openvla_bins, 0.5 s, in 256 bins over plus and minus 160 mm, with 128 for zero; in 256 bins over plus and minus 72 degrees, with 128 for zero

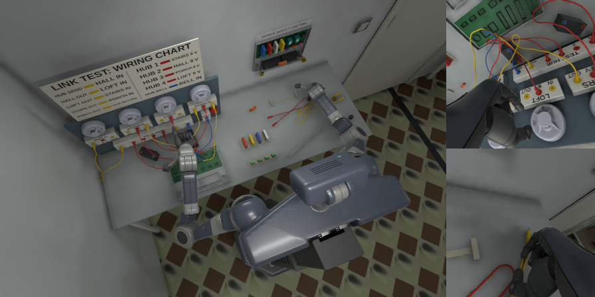R 513 -311 1644, 3 36 93, 42 -85 32, 10, tips 18 29 106, 18 64 108, 6 43 74, -10 40 66, -22 39 59. L -213 -81 1266, -45 -83 33, -26 -24 -94, 16, tips 15 -25 125, 15 -69 125, 6 -44 74, -10 -40 66, -22 -39 60. Base. Camera 1474, -3 -36 -93

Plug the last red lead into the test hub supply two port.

127 135 155 128 128 128 25 128 128 128 128 128 128 128 128 128 128 128 128 128 128 128 128 128 128 128 128 128 43 128 128 128 128 128 128 128 128 128 128 128 128 128 128 128 128 128 128
